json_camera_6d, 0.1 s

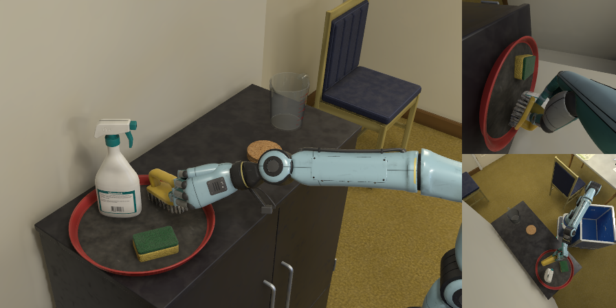R -120 90 1392, -59 0 81, -75 36 -55, 9, tips 18 37 148, 18 74 149, 8 53 75, -12 51 66, -26 50 60. Camera 986, 2 -81 -59
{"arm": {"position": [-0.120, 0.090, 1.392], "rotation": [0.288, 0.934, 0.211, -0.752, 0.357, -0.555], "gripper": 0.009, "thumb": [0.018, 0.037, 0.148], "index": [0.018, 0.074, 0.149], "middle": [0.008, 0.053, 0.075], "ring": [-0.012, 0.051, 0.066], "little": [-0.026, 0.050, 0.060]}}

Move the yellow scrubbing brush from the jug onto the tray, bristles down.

{"arm": {"position": [-0.112, 0.112, 1.395], "rotation": [0.277, 0.934, 0.226, -0.751, 0.358, -0.555], "gripper": 0.000, "thumb": [0.019, 0.061, 0.140], "index": [0.022, 0.050, 0.140], "middle": [0.008, 0.053, 0.074], "ring": [-0.013, 0.051, 0.066], "little": [-0.026, 0.049, 0.061]}}
